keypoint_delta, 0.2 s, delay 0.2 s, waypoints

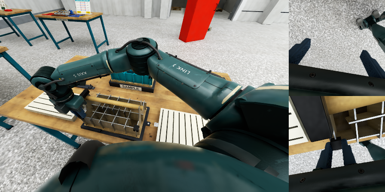R -297 402 246, 0 100 0, 97 0 -22, 21. L -496 243 -22, 0 100 1, 98 0 -22, 110. Base. Head -26 48. Camera 506, 0 74 67, 100 0 0

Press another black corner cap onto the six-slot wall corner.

R500512500520501496479501505 L501500501499501498499500498 B500500500
